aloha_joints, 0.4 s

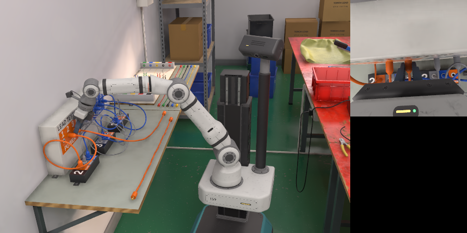R joints 66 28 61 -8 66 18, 315 -637 155, 6 -44 -90, -99 -14 0, 17. Torso joints 228. Base. Camera 1663 315 897, -86 -31 -41, -31 95 -5
[1.150, 0.491, 1.064, -0.135, 1.150, 0.311, 0.15, 0.228, 0.000, 0.000, 0.000]

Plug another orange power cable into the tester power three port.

[1.148, 0.480, 1.069, -0.136, 1.156, 0.312, 0.29, 0.228, 0.000, 0.000, 0.000]
